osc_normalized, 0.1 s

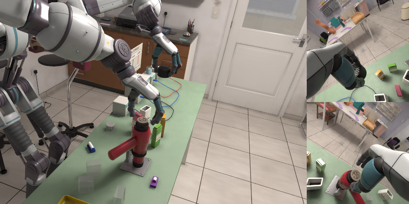R 711 -185 252, 0 0 -100, 100 2 0, 66, tips 22 15 153, 30 101 155, 6 102 155. L 696 115 326, 0 0 -100, -100 0 0, 49, tips 22 -23 153, 30 -91 154, 6 -93 154. Camera 938 -930 740, -22 85 -48, 94 31 11

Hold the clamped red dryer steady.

[0.001, -0.002, -0.038, 0.000, 0.000, 0.000, 0.00, -0.003, -0.007, 0.000, 0.000, 0.000, 0.000, 0.000, 0.000, 0.000, 0.001, -0.001, 0.000, 0.000, 0.000, 0.000, 0.42, 0.000, 0.000, 0.000, 0.000, 0.000, 0.000, 0.000, 0.000, 0.000]
